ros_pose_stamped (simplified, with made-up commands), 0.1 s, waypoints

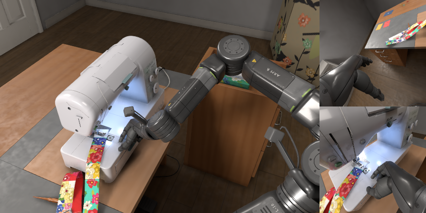R 543 -542 849, 62 -8 -78, -29 -95 -13, 16, tips 15 24 124, 16 67 125, 7 43 74, -10 40 66, -22 40 59. L 432 -66 1033, 0 0 -100, -100 0 0, 96, tips 15 12 123, 21 -106 124, 4 -106 125, -13 -107 122, -28 -104 102. Camera 658 90 1563, -28 -70 -66, -93 36 1
right_pose: {position: {x: 0.5429, y: -0.5416, z: 0.8486}, orientation: {x: -0.929, y: 0.160, z: -0.333, w: 0.014}}
right_gripper: {position: 0.0156}
right_thumb: {thumb_x: 0.0147, thumb_y: 0.0242, thumb_z: 0.1242}
right_index: {index_x: 0.0155, index_y: 0.0665, index_z: 0.1245}
right_middle: {middle_x: 0.0066, middle_y: 0.0431, middle_z: 0.0738}
right_ring: {ring_x: -0.0099, ring_y: 0.0401, ring_z: 0.0657}
right_little: {little_x: -0.0215, little_y: 0.0395, little_z: 0.0592}
left_pose: {position: {x: 0.4316, y: -0.0664, z: 1.0334}, orientation: {x: -0.707, y: 0.707, z: 0.001, w: 0.000}}
left_gripper: {position: 0.0960}
left_thumb: {thumb_x: 0.0150, thumb_y: 0.0120, thumb_z: 0.1231}
left_index: {index_x: 0.0211, index_y: -0.1056, index_z: 0.1242}
left_middle: {middle_x: 0.0040, middle_y: -0.1062, middle_z: 0.1253}
left_ring: {ring_x: -0.0126, ring_y: -0.1069, ring_z: 0.1215}
left_little: {little_x: -0.0282, little_y: -0.1044, little_z: 0.1022}

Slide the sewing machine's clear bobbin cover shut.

right_pose: {position: {x: 0.5568, y: -0.5549, z: 0.8442}, orientation: {x: -0.930, y: 0.157, z: -0.331, w: 0.015}}
right_gripper: {position: 0.0168}
right_thumb: {thumb_x: 0.0148, thumb_y: 0.0239, thumb_z: 0.1239}
right_index: {index_x: 0.0148, index_y: 0.0698, index_z: 0.1251}
right_middle: {middle_x: 0.0066, middle_y: 0.0434, middle_z: 0.0731}
right_ring: {ring_x: -0.0099, ring_y: 0.0401, ring_z: 0.0656}
right_little: {little_x: -0.0209, little_y: 0.0396, little_z: 0.0580}
left_pose: {position: {x: 0.4315, y: -0.0669, z: 1.0333}, orientation: {x: -0.707, y: 0.707, z: 0.001, w: 0.000}}
